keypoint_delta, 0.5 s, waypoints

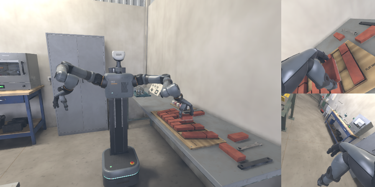R -543 319 950, -2 100 2, -91 -2 41, 83, tips 17 -3 124, 28 96 125, 6 97 125, -13 40 67. L 332 381 987, 0 100 -1, -95 0 -30, 69, tips 17 -4 124, 27 -90 125, 6 -90 125, -13 -42 57. Base. Camera 530, 0 22 98, 100 -1 0

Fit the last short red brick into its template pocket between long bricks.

R498500501498500500506501497t500500500i500500500m500500500r500501500 L503569503513501503486501494t501480499i499510500m500510499r500500500 B500500500
